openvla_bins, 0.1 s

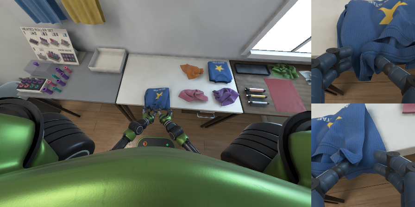R 76 46 848, 6 -58 81, 98 20 7, 32, tips 0 -26 146, 12 24 147, -12 23 147. L -46 39 852, 5 -59 81, 98 19 8, 33, tips 0 26 145, 12 -24 146, -12 -24 147. Base. Head 3 66. Camera 1600, 0 -41 -91

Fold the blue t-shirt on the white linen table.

129 128 128 128 128 128 75 128 128 128 128 127 128 128 128 128 127 128 128 128 128 128 75 128 128 128 128 128 128 128 128 128 128 128 128 128 128
